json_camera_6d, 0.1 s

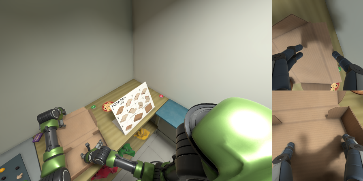R -332 435 746, -38 15 91, 81 -42 40, 126, tips 0 -74 146, 12 74 147, -12 74 147. L -575 233 792, -21 60 77, -22 -80 56, 79, tips 0 49 145, 12 -48 147, -12 -48 146. Base. Head -33 41. Camera 1700, 0 -75 -66
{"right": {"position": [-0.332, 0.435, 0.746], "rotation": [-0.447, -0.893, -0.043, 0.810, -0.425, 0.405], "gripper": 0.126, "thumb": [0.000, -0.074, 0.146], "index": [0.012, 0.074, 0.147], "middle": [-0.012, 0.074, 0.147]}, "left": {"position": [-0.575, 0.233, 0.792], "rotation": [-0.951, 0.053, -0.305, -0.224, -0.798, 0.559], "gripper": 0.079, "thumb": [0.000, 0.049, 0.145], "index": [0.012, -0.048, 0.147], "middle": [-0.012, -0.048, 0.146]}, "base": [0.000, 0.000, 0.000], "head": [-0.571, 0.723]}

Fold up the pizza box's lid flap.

{"right": {"position": [-0.329, 0.447, 0.758], "rotation": [-0.459, -0.888, -0.022, 0.810, -0.428, 0.401], "gripper": 0.116, "thumb": [0.000, -0.061, 0.150], "index": [0.012, 0.074, 0.147], "middle": [-0.012, 0.043, 0.153]}, "left": {"position": [-0.605, 0.233, 0.816], "rotation": [-0.914, 0.145, -0.379, -0.369, -0.686, 0.627], "gripper": 0.080, "thumb": [0.000, 0.048, 0.146], "index": [0.012, -0.048, 0.147], "middle": [-0.012, -0.048, 0.146]}, "base": [0.000, 0.000, 0.000], "head": [-0.571, 0.723]}
